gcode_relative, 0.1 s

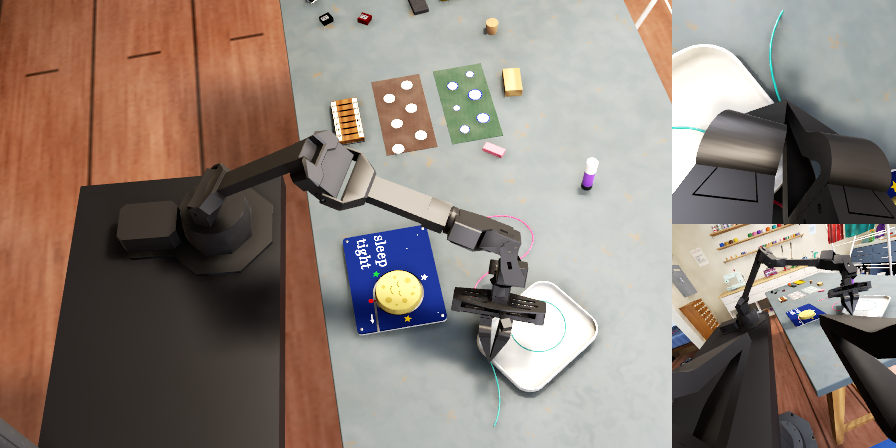R 269 -154 1062, 12 99 -8, 99 -12 -3, 66. L 539 155 867, -18 -57 -80, -97 25 4, 0. Camera 404 -416 2197, -7 54 -84, 99 -3 -11

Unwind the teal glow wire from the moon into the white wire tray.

T2 G91 G1 X8.4 Y7.9 Z0.0 A0.2 B-0.1 C0.4 S0.0
